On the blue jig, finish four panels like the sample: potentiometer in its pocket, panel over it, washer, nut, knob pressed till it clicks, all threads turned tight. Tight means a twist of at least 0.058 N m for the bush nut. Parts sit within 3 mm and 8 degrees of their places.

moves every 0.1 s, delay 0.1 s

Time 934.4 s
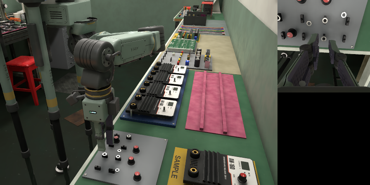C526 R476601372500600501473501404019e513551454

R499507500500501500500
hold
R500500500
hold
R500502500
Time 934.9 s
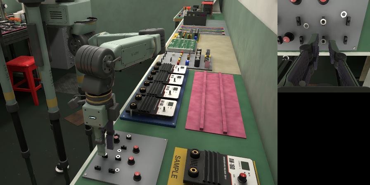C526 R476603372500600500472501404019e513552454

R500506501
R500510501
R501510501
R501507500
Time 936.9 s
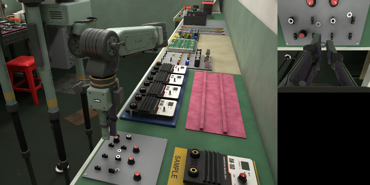C526 R480593381500600500472500404009e517546463

R524497548
R525500549
R525500550
R525500549e510490556
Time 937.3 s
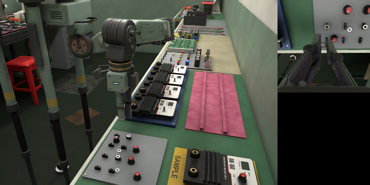C526 R491592401501600499472500404009e525547484

R524500549e506489557
R524500549e504497555
R524501549
R524501548
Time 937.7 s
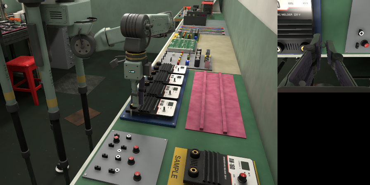C526 R501592422501600499472500404009e527545508

R524500548
R525500549e488494557
R525500548e484492556
R524499548e483500551
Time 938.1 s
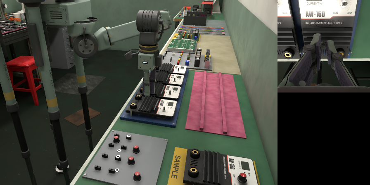C526 R511592442501600500472500404009e523545531

R524500549e481505550
R525500549e474493549
R525500548e472493546
R524500548
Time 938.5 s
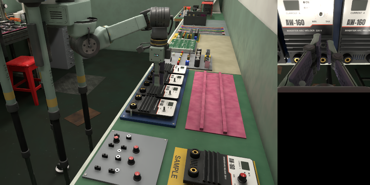C526 R522592463500600500472500404009e513544552

R524500548e475507536
R525500548e469494535
R524500548e469493531
R524500548e472501528
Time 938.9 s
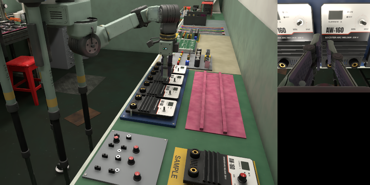C526 R532592483500600500472500404009e501545567

R524500548
R525500549
R524499549e474494518
R524500548e476489514
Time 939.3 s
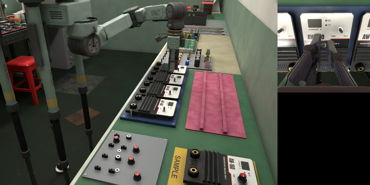C526 R542592503500600500472500404009e491547576

R523503545e481497512
R519507537e488505509
R513511524e493507506
R506511512
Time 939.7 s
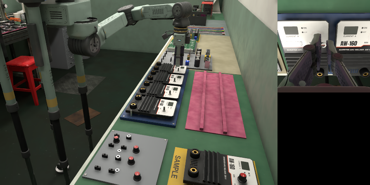C526 R550594519500600500472500404009e485547580

R502508503
hold
R500501500
hold
hold
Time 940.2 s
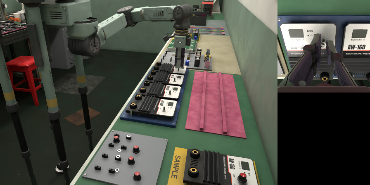C526 R551597520500600500472500404009e484548580

R500502500
R500504500
R500505500
R500505500
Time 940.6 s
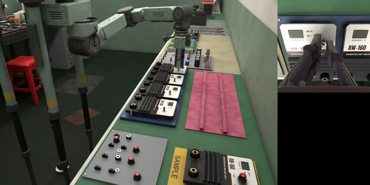C526 R551598520500600500472500404009e485549581

R500505500
R500505500
R500505500
R500505500
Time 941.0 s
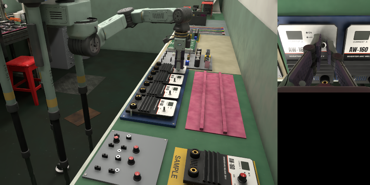C526 R551600520500600500472500404009e485550581

R500505500
R500505500
hold
R500500500
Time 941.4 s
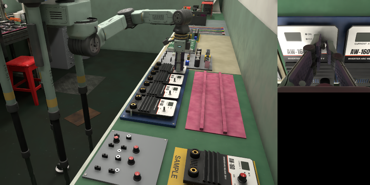C526 R551601520501600500472500404009e485551581

hold
hold
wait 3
R499500500500500500505
hold
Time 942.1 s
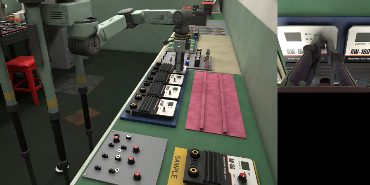C526 R551601520500600500472500404009e484551581

hold
hold
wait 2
R501499500
R500499498
